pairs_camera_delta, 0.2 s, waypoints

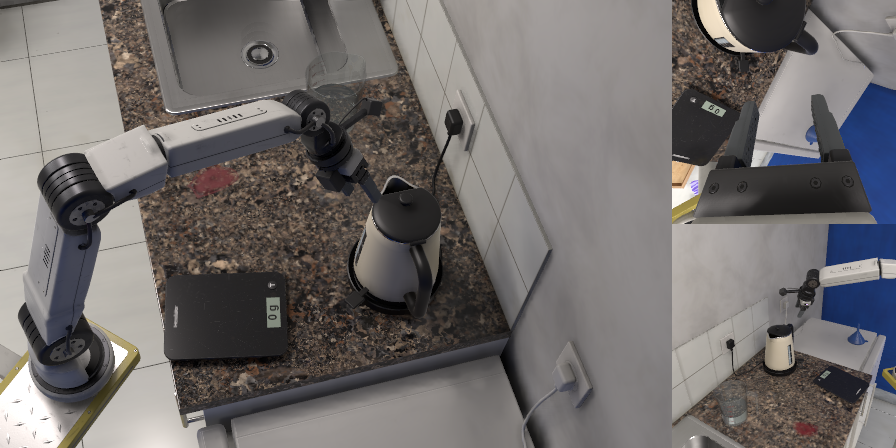R 38 -52 1502, 44 57 70, 74 21 -63, 46. Camera 1591, 5 -52 -85

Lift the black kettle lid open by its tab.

position x=+11 y=-14 z=+22 rotation rx=+7.5 ry=+12.9 rz=+11.3
